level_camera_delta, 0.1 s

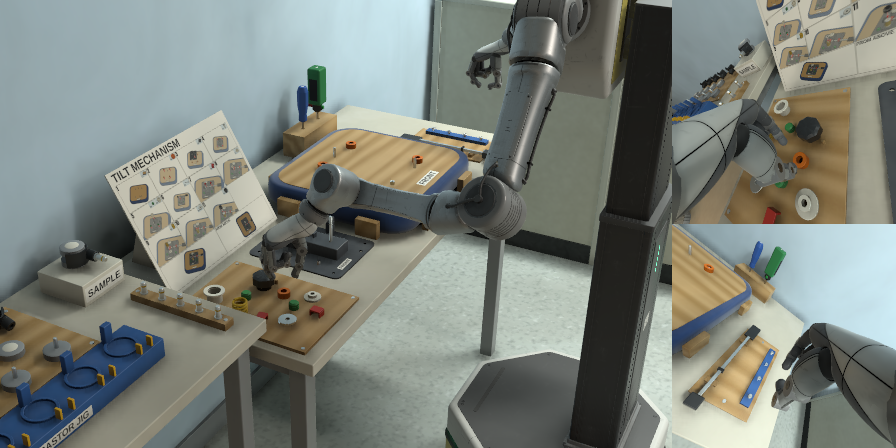R 416 945 2553, 0 100 0, -88 0 48, 7, tips 17 34 123, 18 68 124, 7 47 80, -11 43 71. L -117 1055 1732, 0 100 0, 98 0 20, 18, tips 15 -27 134, 16 -75 135, 7 -47 80, -11 -43 71. Base. Camera 1116, 0 48 88, 100 0 0

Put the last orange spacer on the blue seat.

R500500500t500500499i500499500m500500499r499500500 L500503500500500500499t500500500i500501500m500500499r500500500 B500500500
